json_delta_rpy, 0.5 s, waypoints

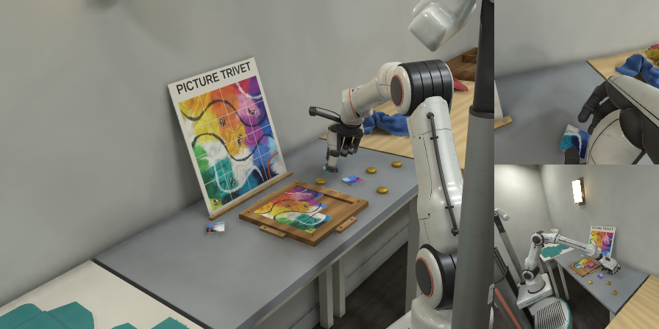R 699 -330 843, 19 17 -97, 67 -74 0, 30, tips 23 31 155, 23 102 157, 9 62 105, -14 57 94, -30 56 84. Base. Camera -380 777 1528, 74 -54 -40, -62 -78 -8

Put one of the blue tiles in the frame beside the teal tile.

{"arm": {"position": {"x": 2.1, "y": -1.8, "z": -7.3}, "rotation": {"roll": -0.2, "pitch": -0.8, "yaw": 0.3}, "grip": 0.21, "thumb": {"thumb_x": 0.1, "thumb_y": 0.2, "thumb_z": -0.1}, "index": {"index_x": -0.2, "index_y": -0.7, "index_z": 0.2}, "middle": {"middle_x": 0.0, "middle_y": 0.0, "middle_z": 0.1}, "ring": {"ring_x": 0.0, "ring_y": 0.0, "ring_z": -0.1}, "little": {"little_x": 0.4, "little_y": 0.0, "little_z": 0.2}}, "base": {"forward": 0.0, "left": -0.1, "turn_left": 0.0}}
